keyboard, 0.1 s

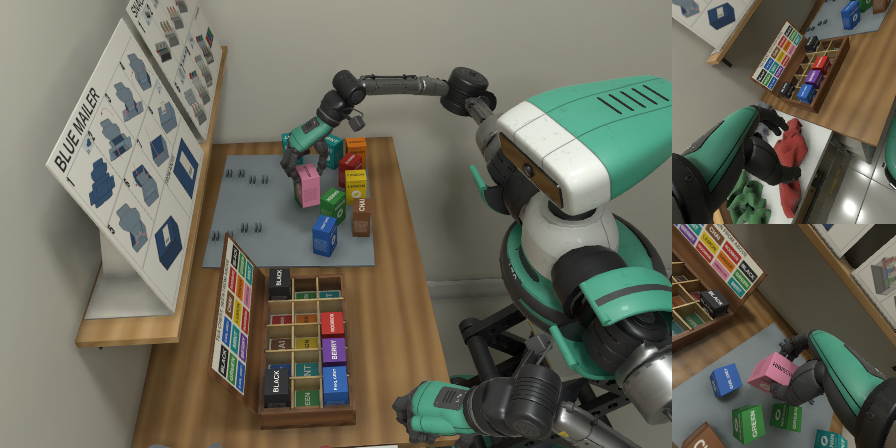R -73 817 1065, -1 100 0, -95 -1 -33, 39, tips 15 20 124, 24 74 125, 6 74 125, -10 42 56, -22 41 51. L 137 783 411, 0 100 0, 85 0 -53, 60, tips 15 -9 125, 24 -84 126, 6 -84 125, -10 -40 66, -21 -39 59. Base. Camera 1026, -1 68 74, 100 1 0

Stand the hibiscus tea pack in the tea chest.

R> d5 f1 s26 e2 x15
